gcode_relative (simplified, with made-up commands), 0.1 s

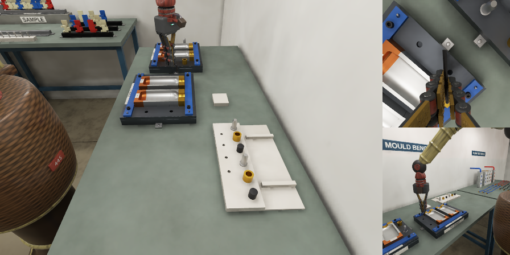R 464 495 114, 1 0 -100, 60 80 0, 4. Camera 629 -334 481, -7 74 -67, 100 9 -1

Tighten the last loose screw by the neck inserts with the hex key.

G91 G1 X9.4 Y-0.7 Z-3.8 A0.0 B0.0 C6.2 S0.0
